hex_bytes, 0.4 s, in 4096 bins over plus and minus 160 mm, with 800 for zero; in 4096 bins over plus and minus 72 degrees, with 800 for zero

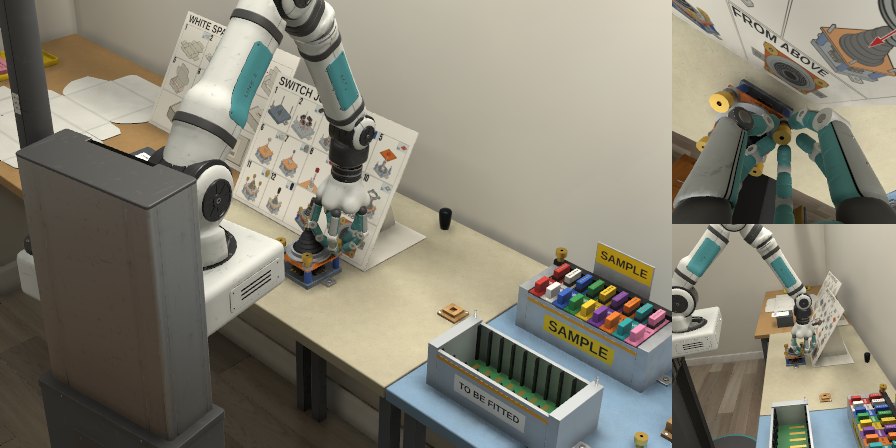R 5 1159 1846, -11 99 0, 36 4 -93, 30, tips 0 -23 146, 22 -8 146, 14 18 146, -13 18 146, -19 -3 144. Base. Camera 2034, 0 52 86, 100 0 0

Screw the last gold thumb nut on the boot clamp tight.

7FD8017E5800800800CFF8008008008008008008008008008008008007E77DB80C800800800
